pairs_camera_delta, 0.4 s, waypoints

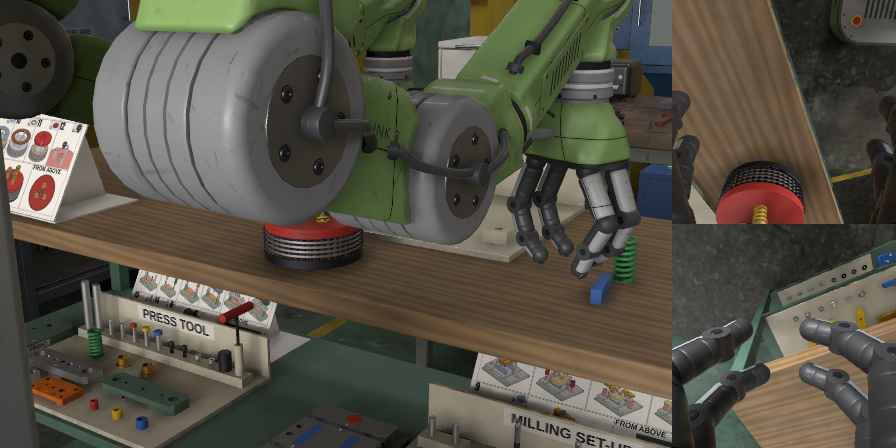R 224 29 815, 1 96 27, -57 -22 79, 31, tips 18 -29 145, 18 19 143, -18 19 143, -18 -19 143. L 65 -31 1063, 2 96 28, -82 17 -55, 126, tips 18 74 147, 18 -74 147, -18 -74 147, -18 74 147. Base. Camera 1302, -2 -96 -28

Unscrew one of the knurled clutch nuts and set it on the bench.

R: position x=-1 y=+0 z=-1 grip=+24 thumb thumb_x=+0 thumb_y=-7 thumb_z=+2 index index_x=+0 index_y=+18 index_z=+4 middle middle_x=+0 middle_y=+18 middle_z=+4 ring ring_x=+0 ring_y=-18 ring_z=+4 | L: position x=+0 y=-1 z=+0 rotation rx=-0.3 ry=-0.1 rz=-0.2
